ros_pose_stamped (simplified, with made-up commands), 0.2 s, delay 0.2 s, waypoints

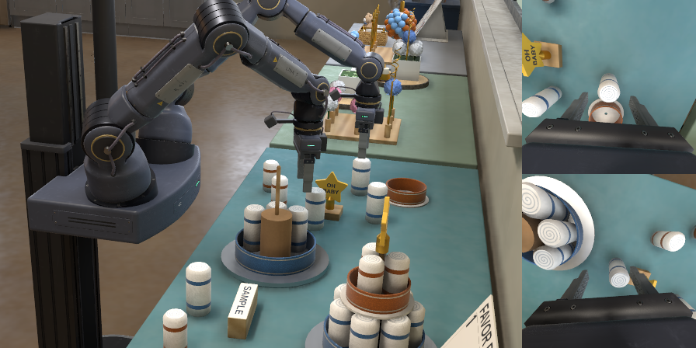R 455 18 135, 0 0 -100, -31 95 0, 76. L 571 301 131, 0 0 -100, 1 100 0, 76. Base. Camera 679 -1606 781, -19 91 -36, 98 21 3
right_pose: {position: {x: 0.4552, y: 0.0183, z: 0.1348}, orientation: {x: 0.157, y: -0.988, z: -0.002, w: 0.002}}
right_gripper: {position: 0.0759}
left_pose: {position: {x: 0.5710, y: 0.3010, z: 0.1308}, orientation: {x: 0.003, y: 1.000, z: 0.002, w: 0.000}}
left_gripper: {position: 0.0758}
base: {forward: 0.0000, left: 0.0000, turn_left: 0.000}

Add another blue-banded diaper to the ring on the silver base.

right_pose: {position: {x: 0.4807, y: 0.0486, z: 0.1310}, orientation: {x: 0.170, y: -0.985, z: -0.001, w: -0.001}}
left_pose: {position: {x: 0.5707, y: 0.3011, z: 0.1316}, orientation: {x: 0.003, y: 1.000, z: 0.001, w: 0.000}}
base: {forward: 0.0001, left: -0.0003, turn_left: -0.001}
